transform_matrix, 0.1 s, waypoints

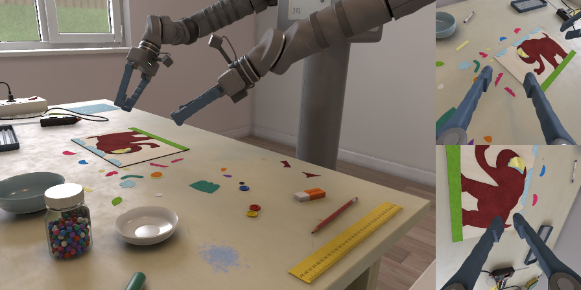R 674 -141 104, 53 14 -83, 71 46 53, 18. L 622 138 128, 62 -53 -57, -65 -76 0, 60. Camera 995 874 314, -51 -80 -31, -85 53 1
right matrix: -0.458 0.711 0.533 0.674 0.876 0.462 0.138 -0.141 -0.148 0.531 -0.835 0.104; gripper: 0.018
left matrix: 0.437 -0.647 0.625 0.622 -0.368 -0.763 -0.532 0.138 0.821 0.003 -0.571 0.128; gripper: 0.060

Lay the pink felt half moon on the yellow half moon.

right matrix: -0.685 0.336 0.646 0.711 0.557 0.814 0.167 -0.130 -0.469 0.474 -0.745 0.083
left matrix: 0.438 -0.650 0.621 0.622 -0.374 -0.760 -0.531 0.139 0.817 0.000 -0.576 0.128
